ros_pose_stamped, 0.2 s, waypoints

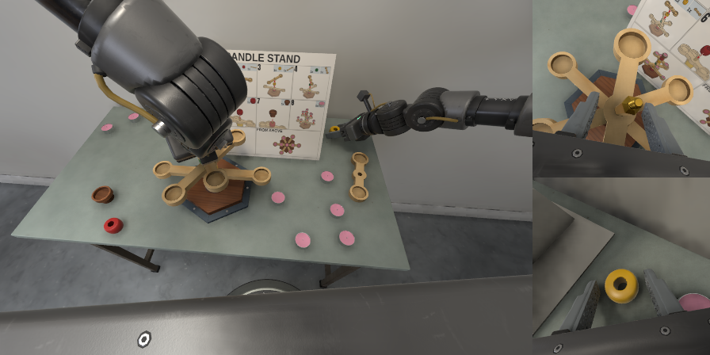R 659 -284 759, 56 42 -71, 60 -80 0, 58. L 460 122 909, 53 22 -82, 38 -92 0, 56. Base. Head -4 55. Camera 122 -5 1270, 57 -3 -82, -6 -100 0
right_pose: {position: {x: 0.6587, y: -0.2845, z: 0.7587}, orientation: {x: -0.877, y: -0.292, z: -0.361, w: 0.122}}
right_gripper: {position: 0.0577}
left_pose: {position: {x: 0.4601, y: 0.1218, z: 0.9090}, orientation: {x: -0.935, y: -0.186, z: -0.296, w: 0.058}}
left_gripper: {position: 0.0559}
base: {forward: 0.0000, left: 0.0000, turn_left: 0.000}
head: {pan: -0.061, tilt: 0.967}

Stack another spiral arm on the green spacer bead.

right_pose: {position: {x: 0.6588, y: -0.2842, z: 0.7593}, orientation: {x: -0.877, y: -0.293, z: -0.362, w: 0.121}}
right_gripper: {position: 0.0177}
left_pose: {position: {x: 0.4603, y: 0.1222, z: 0.9088}, orientation: {x: -0.935, y: -0.186, z: -0.296, w: 0.058}}
left_gripper: {position: 0.0607}
base: {forward: -0.0001, left: 0.0000, turn_left: 0.000}
head: {pan: -0.058, tilt: 0.966}
